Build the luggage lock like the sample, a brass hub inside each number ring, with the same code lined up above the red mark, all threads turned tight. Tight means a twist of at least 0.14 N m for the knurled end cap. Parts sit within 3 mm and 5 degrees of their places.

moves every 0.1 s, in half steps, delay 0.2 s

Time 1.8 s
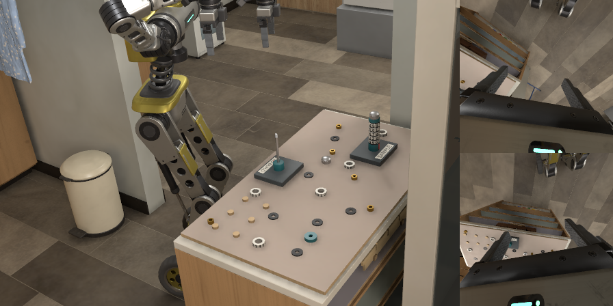C531 R469687723500600500521500598110e404645694 L511707775500600500521500598110e510669845

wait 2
R501500497500504500500
R500500493501510497500
R499500488502514496500
R497502485504520495500
R499504481504526492500e478514496
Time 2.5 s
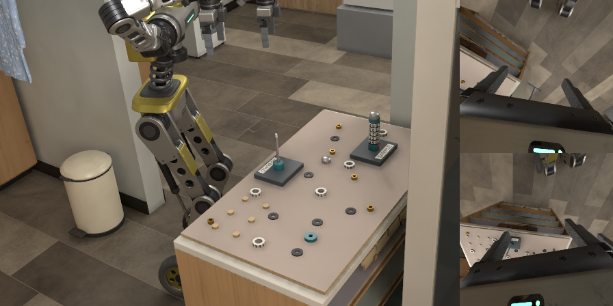C531 R469687722501600500525499597110e403645693 L511707775500600500521500598110e510669845

R499504477506530491500e473516496
R499504474507536493500e474520493
R498508472509540492500e474526491
R500510471511544491500e473532489
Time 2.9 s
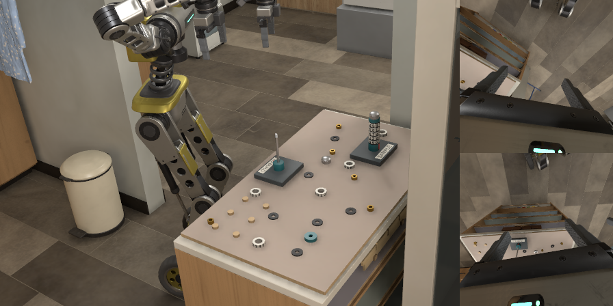C531 R469688717507600504545493589110e399648692 L511707775500600500521500598110e510669845

R500512471513546491500e473536489
R503514472516550492500
R505518472518552491500
R508520476521552491500e480548485
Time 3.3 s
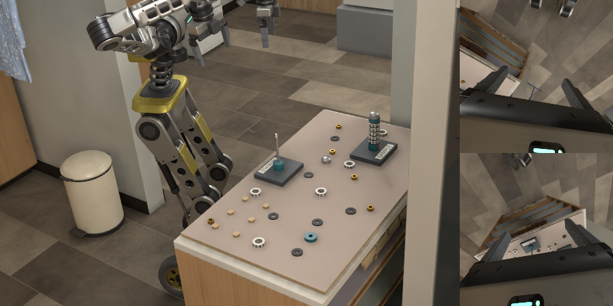C531 R469690712515599509568483571110e393655690 L511707775500600500521500598110e510669845

R510524479523552494500e491552482
R515526483524552496500e493552483
R521526488526550495500e497552485
R526526495527550497500e504550485
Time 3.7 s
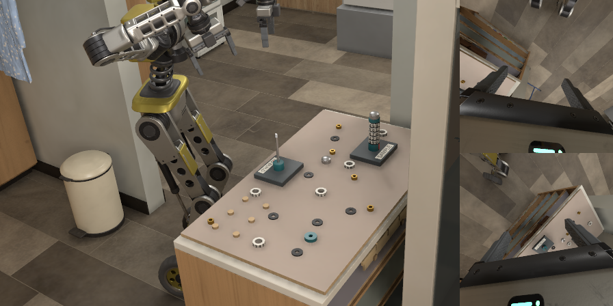C531 R471695706526595517590469530110e389666686 L511707775500600500521500598110e510668845

R529528500527548501500e513548484
R532528505528546503500e520548484
R538524510528544503500e525546483
R540522517527542504500e530538484
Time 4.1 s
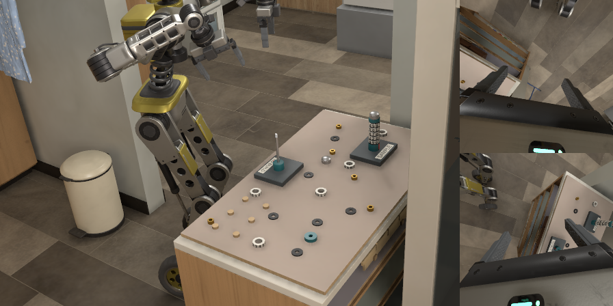C531 R476700705534591524594466494110e390677683 L511707775500600500521500598110e510669845

R542520523523538506500e533530485
R544516526522536507500e539522486
R543514529520536508500e540516488
R541510528518534509500
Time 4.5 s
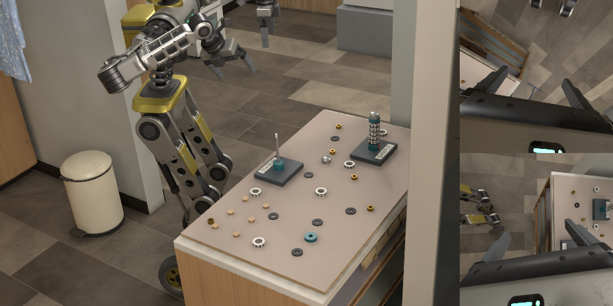C531 R485706709540586530586475455110e397685680 L511707775500600500521500598110e510668845

R539508529517532508500
R539506529514532507500e540498495 Le498500501
R535504527510530508500e538488496
R535500527509530506500e539480498 Le499496503
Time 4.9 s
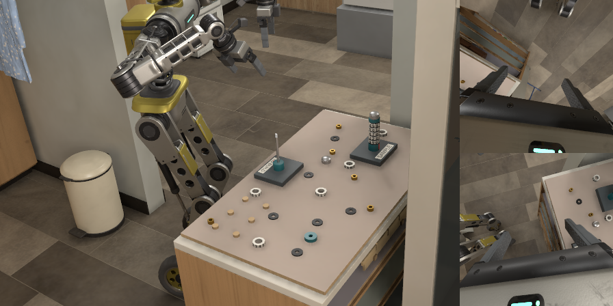C531 R494708715543585532573488433110e406688678 L511707775500600500521500598110e510669845

R531502525507528507500e534480501
R525500519506526506500e530482502
R523498516503526505500e526476502
R519498511502524503500e521476503
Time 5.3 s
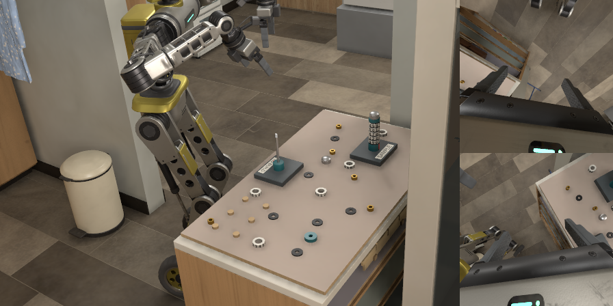C531 R501708721544585527557496418110e414685677 L511707775500600500521500598110e510668845

R517498508502522503500e517476503
R514498507502520503500e517480503
R512496504501516502500e512482504
R508498502500514500500e507486503
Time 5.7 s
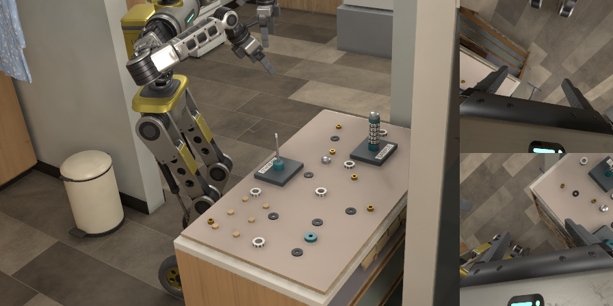C531 R506708723546586521542499409110e419680678 L511707775500600500521500598110e509668845

R508498502500512500500
R506500501500510500500
R504500499500506500500
Re499488503
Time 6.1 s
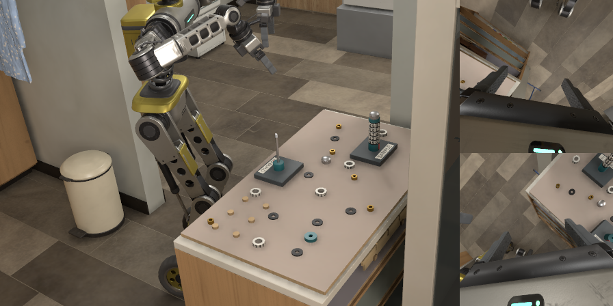C531 R507707724547587517533500406110e421677678 L511707775500600500521500598110e509668845

hold
R500498500500500500500
hold
hold
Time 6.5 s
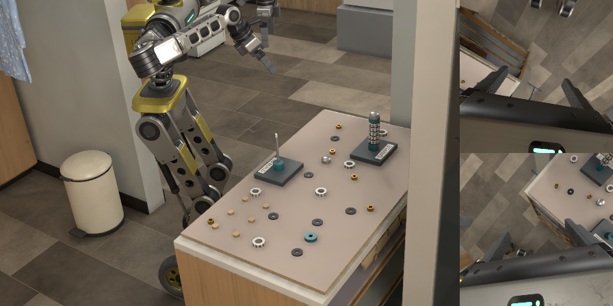C531 R508707724548587515531500405110e422675679 L511707775500600500521500598110e509668845

B500500499
B500500494
B501500486
B502500476
R499500498 L499500498 B502500467
B503500458
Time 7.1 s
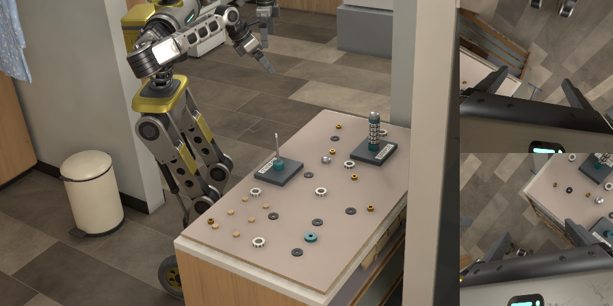C531 R507707723548587515529500404110e419675679 L511707774500600500522500598110e510668844

B503500451
B504500444
R499500498 L499500498 B504500437
R499500498500502500500 B504499432
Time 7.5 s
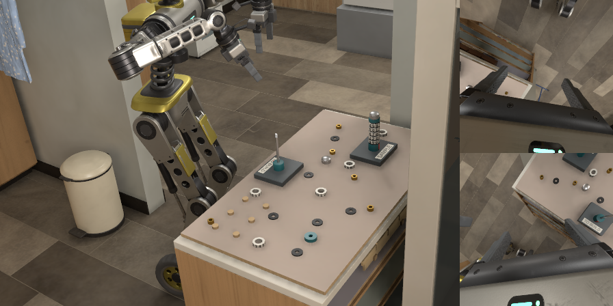C531 R496707711549587508517500401110e404675679 L507707762500600500535500594110e515668831

B505499427
B505500424
R500500500 B505500421
B505500420
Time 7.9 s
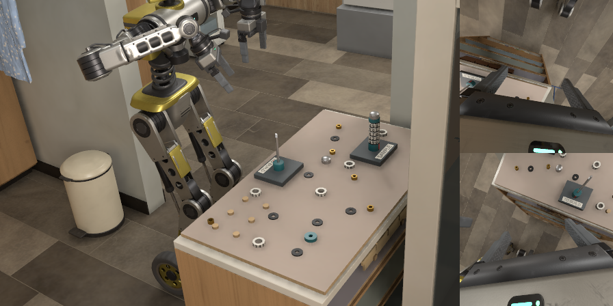C531 R476707696550587498496500400110e380675683 L497707743500600500553500585110e519668810

B505500419
B505499420
L500500500 B505499421
B505500424
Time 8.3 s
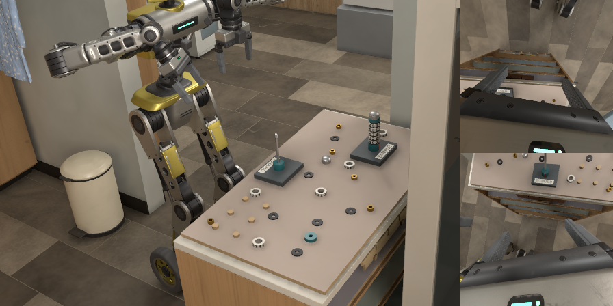C531 R453707685548587487475500403110e353675695 L483707727500600500570500572110e519668784

B505500428
B505500433
B504500438
B503500444
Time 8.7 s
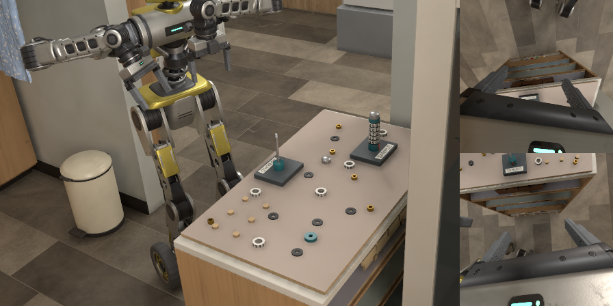C531 R422707679543587475450500413110e330675712 L462707711500600500586500551110e512668760

R501500502 L501500502 B503499452
B503500460
L502500499 B502500468
R502500499 B501500477
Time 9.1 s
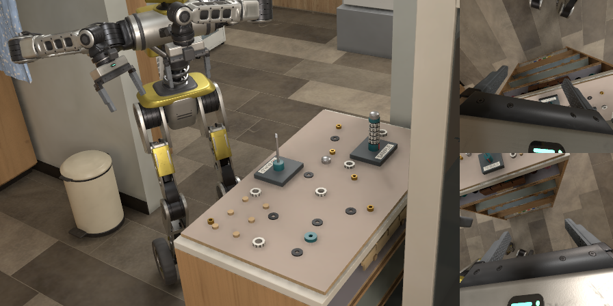C531 R401707679539587468436500423110e316675728 L446707704500600500594500535110e504668744

B501500486
R502500499500498500500 L503500501 B502500494
R504500499 B510500496
B524500491
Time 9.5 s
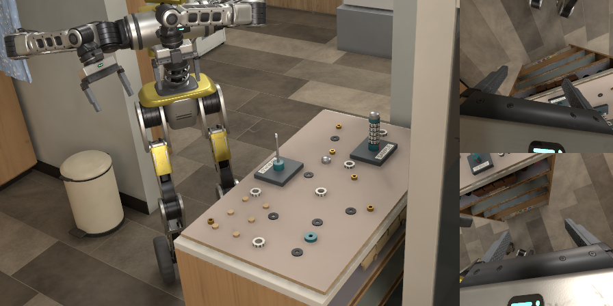C531 R392707681536587465431500428110e311675735 L439707702500600500596500529110e499668737

B539499484
B550499480
B555499478
L499500498 B554499478
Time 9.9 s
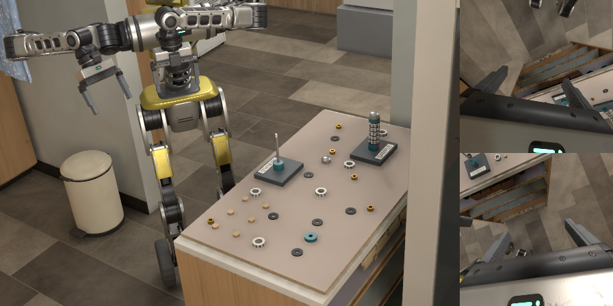C531 R391707673535586464429500430110e312675729 L439706693500600500597500525110e500668726

R498500501 B547499481
R498500501 L499500503 B535499485
B520500491
B507500500
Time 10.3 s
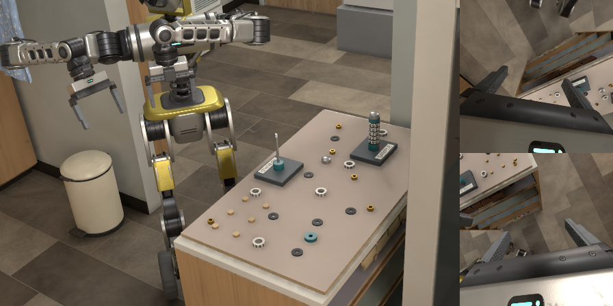C531 R389707652533587462425500434110e313675714 L437707669500600500598500519110e501668699

B503500511
B506500524
B513501537
R504502495 B518501549
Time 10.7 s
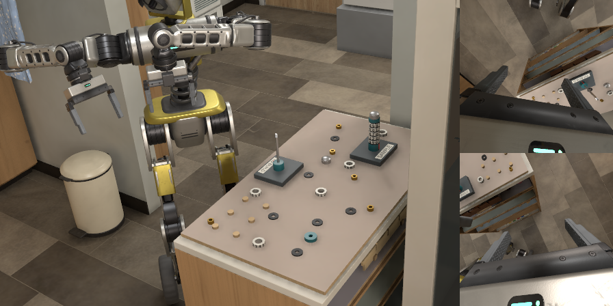C531 R389707647533587462424500435110e314675708 L437707664500600500598500518110e502668693

L503500498 B522501559
B524501566
B526502571
R503500501 B527502574
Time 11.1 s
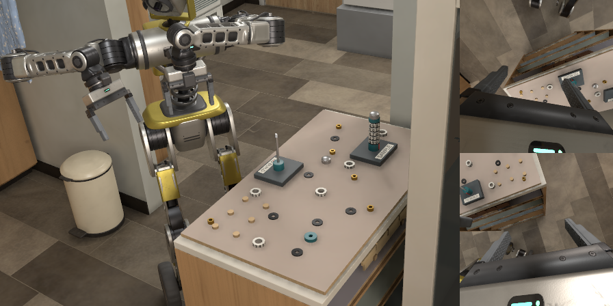C531 R408707635538587467434500425110e325675686 L454707659500600500595500533110e513668697

L503500501 B527502575
B526502573
B524501568
B522501561
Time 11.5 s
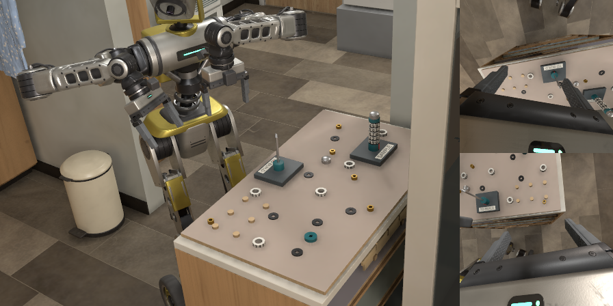C531 R442707622544587476453500412110e349675653 L481707656500600500585500553110e530668706

B519501552
R497500499 B515501541
L497500499 B510500529
B505500516
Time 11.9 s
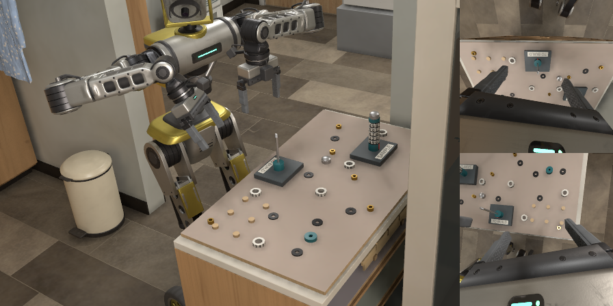C531 R468707617547587484469500405110e374675630 L501707657500600500575500567110e542668716

R496498501
hold
hold
hold
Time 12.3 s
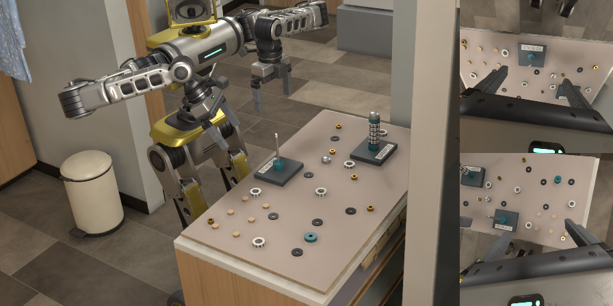C531 R480707617548587488476500403110e383675624 L510707659500600500569500572110e545668720

hold
R508510487500502500460 L514510496501494502460
R517524472500504500460 L527522489502484503460
R529538457500506500460 L542534484503468505460
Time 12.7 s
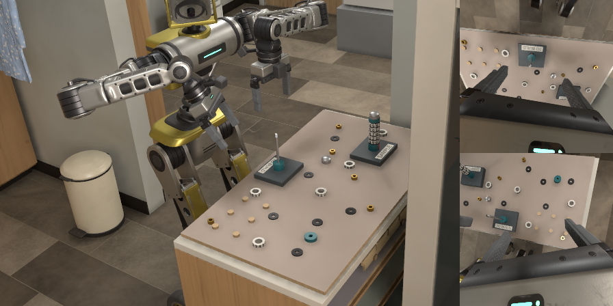C531 R479707617549587488476500403110e382675624 L509707659500600500569500572110e545668719

R537546444500512500464 L551538483504454507460
R542554433500516500500 L555538485507442510461
R543558428500520500500 L555536485506434513500
R545560427500524500500e555496482 L552534484504430514500
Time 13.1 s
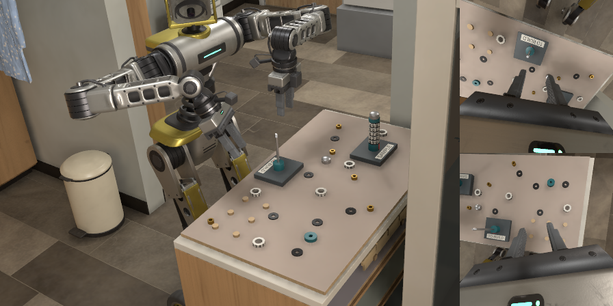C531 R486716606547587485469500405042e387675622 L519714656495600502547500588031e547672720

R546558426499524498500e561496483 L549534487502430513500
R546556426499524498500 L549532487499430513500
R546558426500524500500 L550532485497430514500
R546558426500524500500 L549532484496430515500
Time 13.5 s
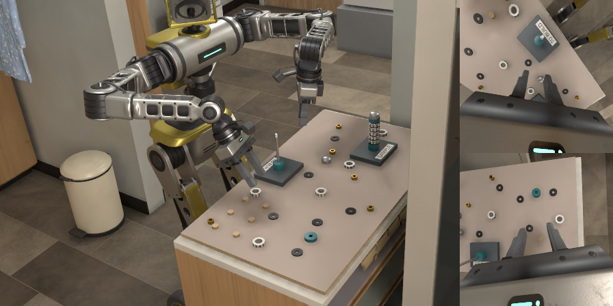C531 R496729590544587477453500411042e400675618 L530722653484599499496500600031e551678723

R548556427499522498500 L548532485494430513500
R548556427499522498500 L548532485493430512500
R549556429497522499500 L548534485491430511500
R547550437498516501500 L547536483489430509500
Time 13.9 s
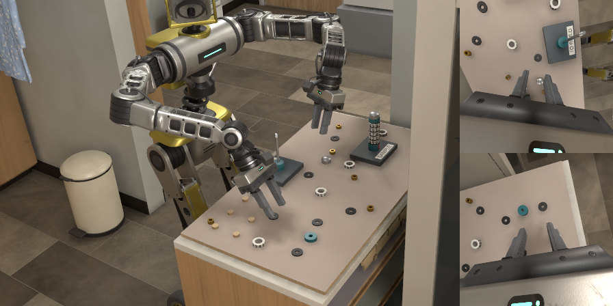C531 R506742574540587470439501421042e416679615 L541729649477596485445500584031e556683728

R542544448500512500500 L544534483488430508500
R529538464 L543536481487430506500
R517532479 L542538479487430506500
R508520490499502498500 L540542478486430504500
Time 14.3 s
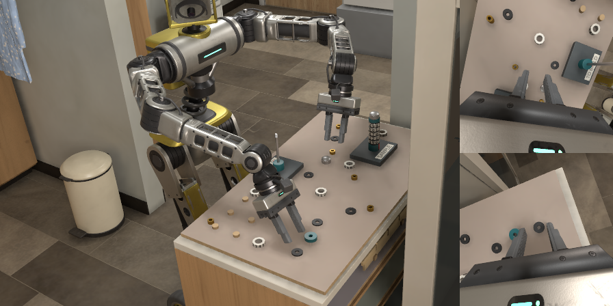C531 R515752563536587466431500427042e435687617 L550736646482593469414500550031e560688735

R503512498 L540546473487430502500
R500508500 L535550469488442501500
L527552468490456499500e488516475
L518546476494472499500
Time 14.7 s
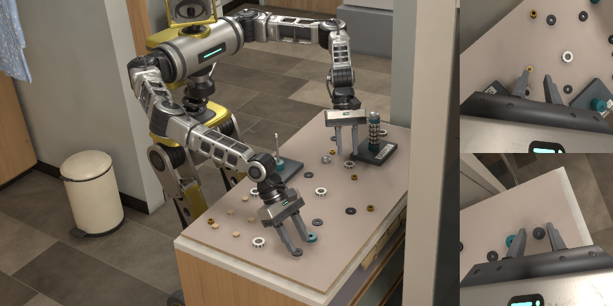C531 R517757560536587465430500429042e440692618 L560746641502589454400500495031e562692738

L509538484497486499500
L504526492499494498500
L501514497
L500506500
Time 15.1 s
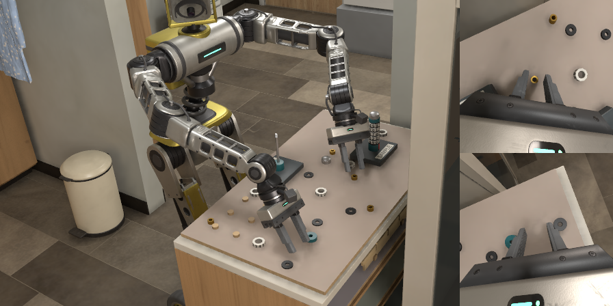C531 R517757560536587465430500429042e440692619 L564756636511587452403500477031e559696734

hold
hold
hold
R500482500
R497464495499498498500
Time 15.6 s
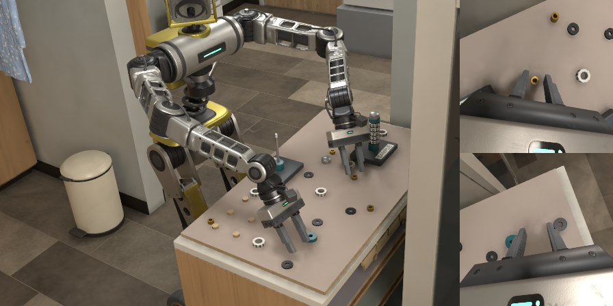C531 R517757560536587465430500429042e440692619 L564757636512587452403500476031e559697733

R481462472493490493500
R465476451488482489500
R465508451488482486500
R474536462491486487500
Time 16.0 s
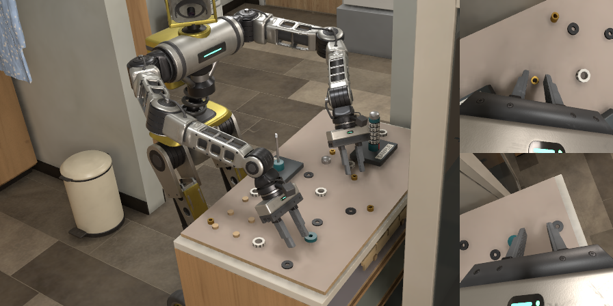C531 R516751558539585464432500426042e437689617 L564757636512587452403500476031e559697733

R487542480496492493500
R496534493
R503520501
R500510500
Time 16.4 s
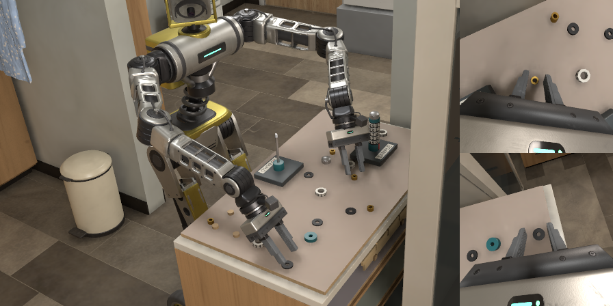C531 R510757549549579464440500420042e431696616 L564757636512587452403500476031e559697733

R500502500
hold
hold
R500508500
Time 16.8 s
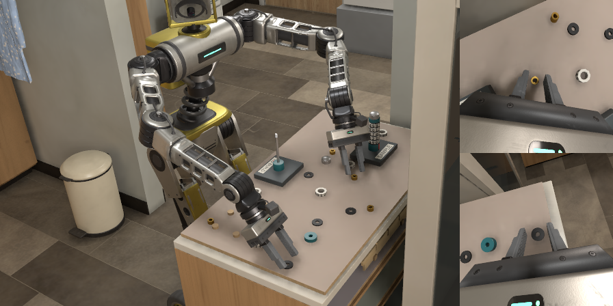C531 R510759549549579464441500419042e432697617 L564757636512587452403500476031e559697733

R500516500
R500514500
R500508500499500498500
hold
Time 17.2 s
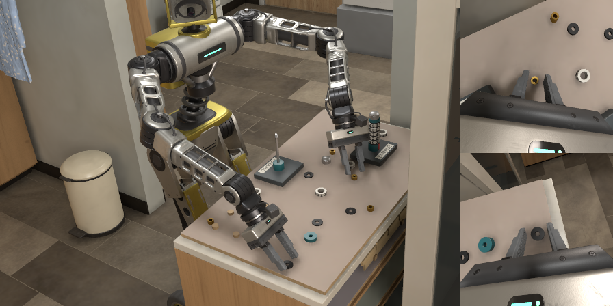C531 R510761550549579464441500420042e432698617 L564757636512587452403500476031e559697733

hold
R500500500500500500460
R500500500500500500460
R500500500500500500466
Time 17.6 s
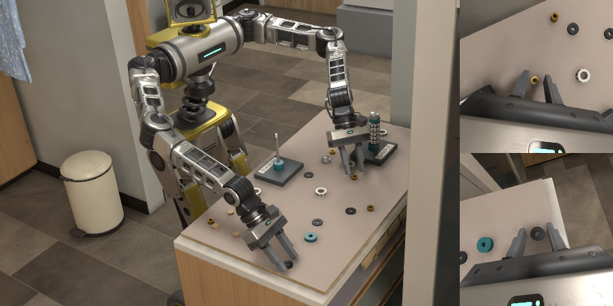C531 R510762550550579463441500419042e432699617 L564757636512587452403500476031e559697733

hold
R497492502
R494478506
R488462522
